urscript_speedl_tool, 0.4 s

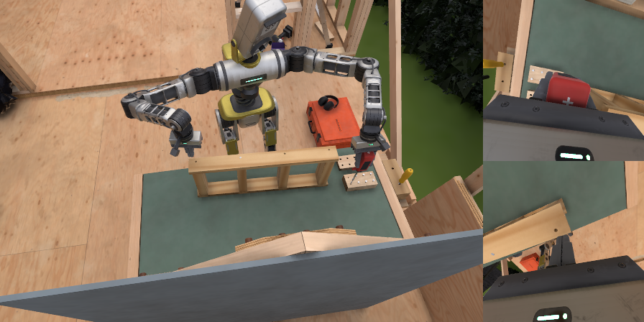R -240 1017 661, 0 100 0, -100 0 7, 0. L 441 1068 630, 5 93 -37, -99 0 -13, 42. Base. Camera 1317, -3 85 52, 100 4 0

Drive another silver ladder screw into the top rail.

speedl(in_tool([0.000, 0.000, 0.000, 0.00, 0.00, 0.00]), a=5) # right
rq_move(243) # right
speedl(in_tool([0.014, -0.002, -0.034, 0.00, 0.00, 0.00]), a=5) # left
rq_move(209) # left
set_base([0.000, 0.000, 0.000])
